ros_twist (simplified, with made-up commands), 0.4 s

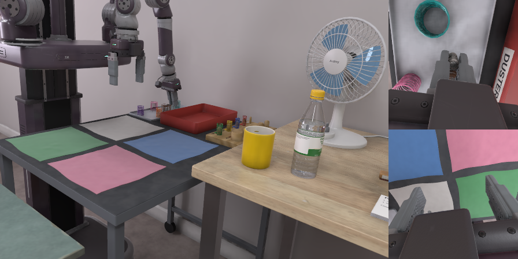R 350 -12 245, 0 0 -100, 0 -100 0, 94. L 90 509 50, 2 27 -96, 100 -9 0, 15. Base. Camera 1158 -701 421, -58 76 -30, 78 62 7

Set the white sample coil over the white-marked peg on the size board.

right_twist: {linear: {x: 0.000, y: -0.001, z: 0.000}, angular: {x: 0.00, y: 0.00, z: 0.00}}
right_gripper: {position: 0.094}
left_twist: {linear: {x: 0.054, y: 0.046, z: 0.149}, angular: {x: 0.01, y: 0.00, z: -0.15}}
left_gripper: {position: 0.013}
cmd_vel: {linear: {x: 0.000, y: 0.000}, angular: {z: 0.000}}
